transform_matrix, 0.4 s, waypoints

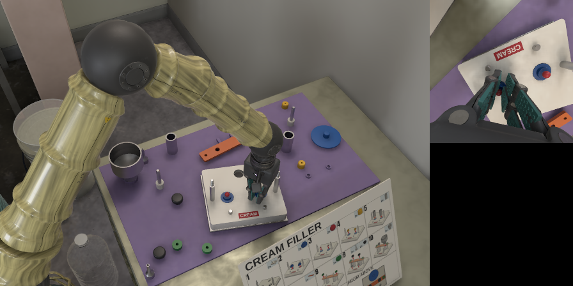R 661 -445 71, 0 0 -100, -10 100 0, 12. Base. Camera 27 -761 1132, 51 38 -77, 59 -81 0
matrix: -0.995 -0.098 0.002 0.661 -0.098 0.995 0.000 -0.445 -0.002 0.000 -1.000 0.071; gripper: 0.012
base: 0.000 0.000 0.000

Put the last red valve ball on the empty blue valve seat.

matrix: -0.995 -0.098 0.001 0.662 -0.098 0.995 0.000 -0.445 -0.001 0.000 -1.000 0.070; gripper: 0.027
